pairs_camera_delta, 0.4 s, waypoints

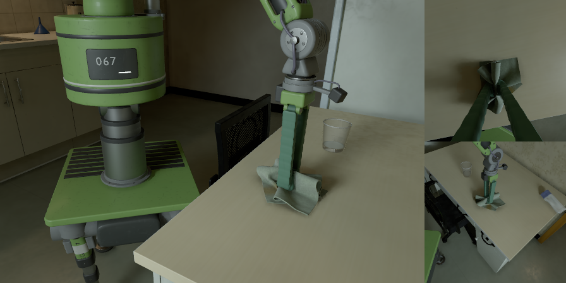R 181 88 773, -1 92 40, -59 32 -75, 6. Camera 1157, 1 -92 -39

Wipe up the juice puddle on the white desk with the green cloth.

position x=-22 y=+13 z=-28 rotation rx=-0.2 ry=-0.1 rz=+0.1 grip=-1
